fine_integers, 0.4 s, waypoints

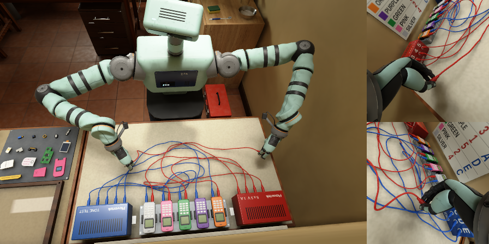R 453 -219 84, 0 -1 -100, 85 53 -1, 5, tips 12 29 104, 20 47 105, 6 47 105. L 442 364 80, 0 0 -100, -85 52 0, 5, tips 13 -30 104, 21 -48 106, 5 -49 105. Base. Camera 740 -46 892, -51 8 -86, 9 100 4
45291,-21924,8432,-15279,-27446,147,536,1234,2901,10445,1962,4714,10486,583,4680,10509,44167,36389,8015,-15367,27377,-42,523,1258,-3026,10411,2072,-4761,10558,494,-4856,10481,0,0,0

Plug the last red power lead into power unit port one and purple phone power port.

49659,-9172,8898,-9138,-30019,-5,0,1348,4537,9849,1830,4024,10215,492,3885,10123,48250,36708,8047,-9068,30084,21,0,1478,-4598,9777,1843,-3820,10186,519,-4217,10119,14,3,1
